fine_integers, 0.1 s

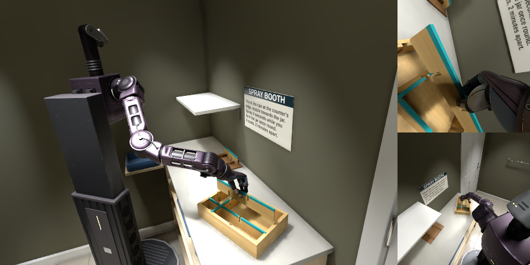R -43 -679 973, -19 -40 -90, 89 -46 2, 1, tips 12 33 104, 19 47 105, 5 46 105, -8 36 47, -19 35 43. Base. Camera -763 -810 1510, 87 35 -34, 34 -94 -9
-4320,-67864,97269,24280,14682,-5483,118,1243,3274,10447,1883,4670,10511,457,4635,10526,-828,3576,4726,-1855,3548,4279,0,0,0

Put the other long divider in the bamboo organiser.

-4248,-67795,96685,24152,14833,-5644,0,1531,4759,9925,1757,3825,10163,433,3973,10181,-832,3586,4704,-1832,3555,4288,-7,-6,0
